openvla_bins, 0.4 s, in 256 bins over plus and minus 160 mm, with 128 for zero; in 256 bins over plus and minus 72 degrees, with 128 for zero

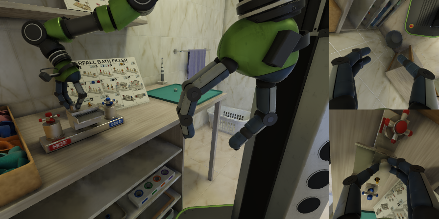R -331 -18 572, -3 92 39, -96 -13 24, 17, tips 0 -18 144, 12 16 146, -12 17 146. L 69 32 223, -35 88 33, 93 31 17, 60, tips 0 39 145, 12 -38 146, -12 -38 146. Base. Camera 314, -2 -93 -36

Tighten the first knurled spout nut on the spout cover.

127 128 128 130 208 159 5 128 128 128 128 128 128 128 128 128 128 128 128 128 128 128 122 128 128 128 128 128 128 128 128 128 128 128 128
